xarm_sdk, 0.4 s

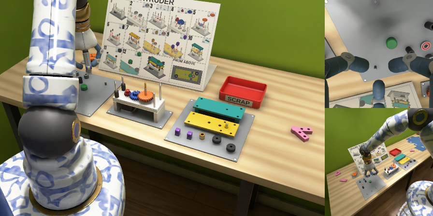R 518 187 90, 0 0 -100, 81 59 1, 31, tips 0 -24 132, 20 11 132, -21 12 132. Base. Camera -343 -363 694, 75 25 -62, 31 -95 -1
arm.set_servo_cartesian([517.8, 187.0, 90.0, 179.7, 0.0, 126.3])
arm.set_gripper_position(185)
arm.move_thumb(0.0, -23.6, 132.5)
arm.move_index(19.9, 11.5, 132.3)
arm.move_middle(-20.6, 11.9, 132.2)
base.move(0.0, 0.0, 0.0)

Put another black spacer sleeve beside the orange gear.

arm.set_servo_cartesian([552.5, 245.9, 52.3, 179.1, -0.2, 109.3])
arm.set_gripper_position(184)
arm.move_thumb(0.0, -23.5, 132.5)
arm.move_index(20.0, 11.6, 132.2)
arm.move_middle(-20.7, 12.0, 132.1)
base.move(0.2, 0.0, 0.0)
